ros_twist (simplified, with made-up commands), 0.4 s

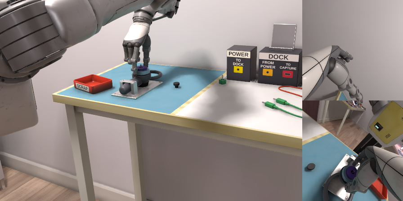R 544 79 865, 0 -1 -100, -91 -41 0, 39, tips 12 12 134, 16 89 135, 7 47 80, -11 43 71. L 386 531 1107, 84 -54 4, -54 -83 17, 104, tips 9 10 133, 25 -112 135, 6 -113 135, -11 -113 131. Base. Camera -121 -846 1185, 56 75 -36, 78 -62 -7

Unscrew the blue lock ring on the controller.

right_twist: {linear: {x: -0.002, y: 0.002, z: 0.000}, angular: {x: 0.00, y: 0.00, z: -1.92}}
right_gripper: {position: 0.039}
right_thumb: {thumb_x: 0.000, thumb_y: 0.000, thumb_z: 0.000}
right_index: {index_x: 0.000, index_y: 0.000, index_z: 0.000}
right_middle: {middle_x: 0.000, middle_y: 0.000, middle_z: 0.000}
right_ring: {ring_x: 0.000, ring_y: 0.000, ring_z: 0.000}
left_twist: {linear: {x: 0.000, y: 0.000, z: 0.000}, angular: {x: 0.00, y: 0.00, z: 0.00}}
left_gripper: {position: 0.104}
left_thumb: {thumb_x: 0.000, thumb_y: 0.000, thumb_z: 0.000}
left_index: {index_x: 0.000, index_y: 0.000, index_z: 0.000}
left_middle: {middle_x: 0.000, middle_y: 0.000, middle_z: 0.000}
left_ring: {ring_x: 0.000, ring_y: 0.000, ring_z: 0.000}
cmd_vel: {linear: {x: 0.000, y: 0.000}, angular: {z: 0.000}}
